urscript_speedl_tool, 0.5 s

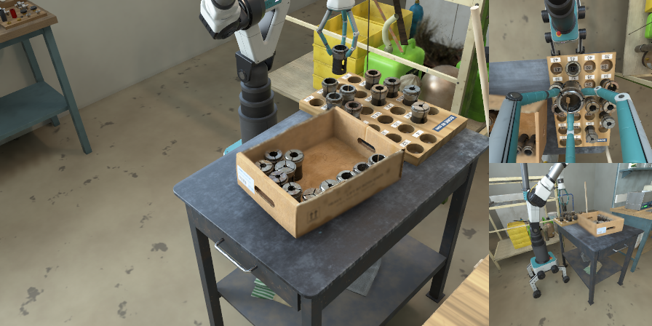R 251 770 1521, 2 100 -4, 99 -1 14, 49, tips 0 -30 198, 27 16 199, -28 16 199. Base. Camera 1771, -5 62 78, 100 8 0

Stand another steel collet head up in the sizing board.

speedl(in_tool([0.130, 0.063, 0.039, 0.00, 0.01, 0.00]), a=5)
rq_move(205)
set_thumb([0.000, 0.000, 0.000])
set_index([-0.002, -0.001, -0.001])
set_middle([0.001, 0.002, -0.001])
set_base([0.000, 0.000, 0.000])
